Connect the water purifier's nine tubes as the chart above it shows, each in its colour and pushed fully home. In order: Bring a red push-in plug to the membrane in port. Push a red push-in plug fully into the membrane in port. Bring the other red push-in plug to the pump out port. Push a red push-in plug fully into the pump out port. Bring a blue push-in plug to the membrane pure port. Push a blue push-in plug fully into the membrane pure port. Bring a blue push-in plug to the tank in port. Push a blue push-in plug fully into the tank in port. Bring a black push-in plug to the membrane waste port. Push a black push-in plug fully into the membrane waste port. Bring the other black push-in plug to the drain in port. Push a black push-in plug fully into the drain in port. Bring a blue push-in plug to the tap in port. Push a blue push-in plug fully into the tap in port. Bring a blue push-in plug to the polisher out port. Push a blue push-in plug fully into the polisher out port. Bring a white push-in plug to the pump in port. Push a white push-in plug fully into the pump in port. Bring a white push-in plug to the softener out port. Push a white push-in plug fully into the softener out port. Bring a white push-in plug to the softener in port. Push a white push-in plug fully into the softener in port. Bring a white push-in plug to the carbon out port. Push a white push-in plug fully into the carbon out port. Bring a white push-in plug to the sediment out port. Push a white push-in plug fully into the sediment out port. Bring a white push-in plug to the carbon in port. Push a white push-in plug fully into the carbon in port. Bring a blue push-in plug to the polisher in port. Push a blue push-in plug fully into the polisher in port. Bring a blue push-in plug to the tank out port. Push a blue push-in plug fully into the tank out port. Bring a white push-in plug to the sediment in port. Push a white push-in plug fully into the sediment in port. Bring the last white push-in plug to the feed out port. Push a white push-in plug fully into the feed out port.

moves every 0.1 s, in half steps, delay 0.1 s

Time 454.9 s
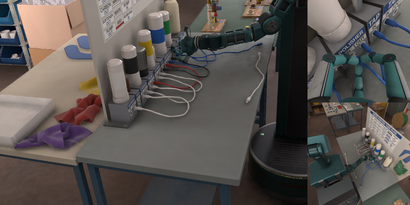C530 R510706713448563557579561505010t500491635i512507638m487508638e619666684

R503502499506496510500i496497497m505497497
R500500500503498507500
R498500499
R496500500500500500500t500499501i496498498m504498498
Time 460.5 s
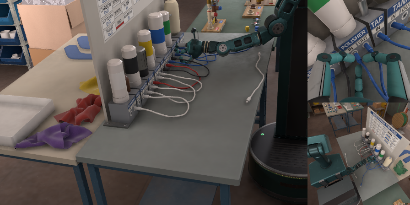C530 R511705712426544551561576523023t500481637i517510637m483510636e626670686

Rt500505500i495497500m504498500
Rt500504500i495497500m504498500
Rt500504500i495497500m504498500
Rt500504500m504498500
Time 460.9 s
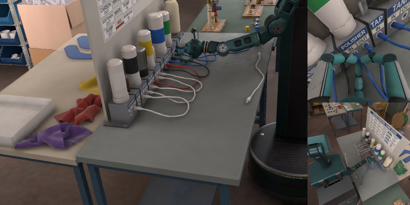C530 R511705712426544551561576523011t500487637i511507637m487507636e626670686

Rt500500499i498499498m501499499
Rt500504497i493496495m506496496
Rt500504497i492495494m507496495
Ri493496495
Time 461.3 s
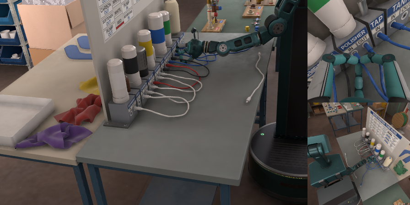C530 R511705712426544551561576523007t500490635i511506637m488507637e626670686

Rt500502499i494496496m505497497
hold
hold
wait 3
R495500501
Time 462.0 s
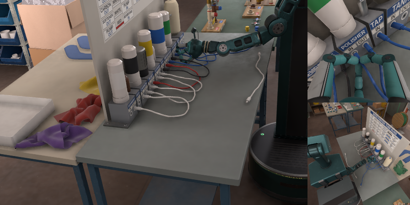C530 R511705712426544551561576523007t500490635i510506637m489507636e626670686

R489500503
R485500505
R480500507
R476500509
